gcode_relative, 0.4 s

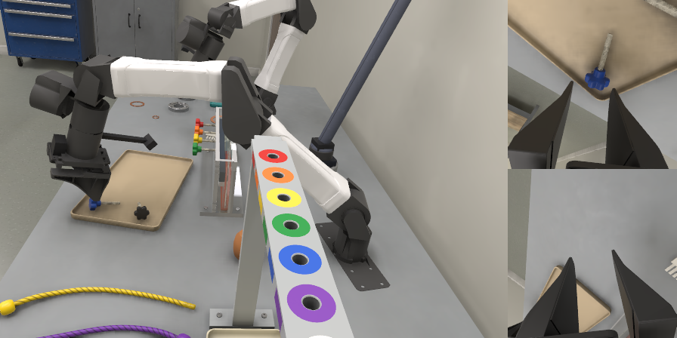R 340 -286 126, 44 -3 -90, -85 -34 -40, 42. L 539 91 50, 27 -10 -96, -20 97 -15, 42. Camera 471 832 510, -29 -83 -48, -96 28 11

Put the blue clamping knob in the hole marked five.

T1 G91 G1 X0.0 Y0.0 Z0.0 A0.0 B0.0 C0.0 S42.2
T2 G91 G1 X7.9 Y2.9 Z-24.5 A0.3 B0.1 C-0.4 S41.5
